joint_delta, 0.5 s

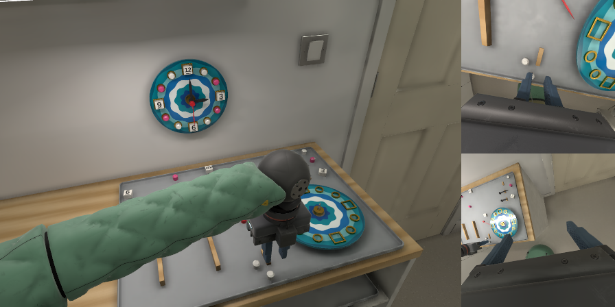R joints 7 102 16 121 105 -81 46, 596 -506 352, 37 10 -93, -17 -97 -17, 110. L joints 91 31 -93 117 -92 87 -105, 637 -11 61, 1 -1 -100, -19 -98 0, 24. Torso joints 609. Camera 329 244 583, 73 -38 -57, -47 -88 -2

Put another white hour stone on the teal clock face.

R500500500499500500499500 L492518494520491497503500
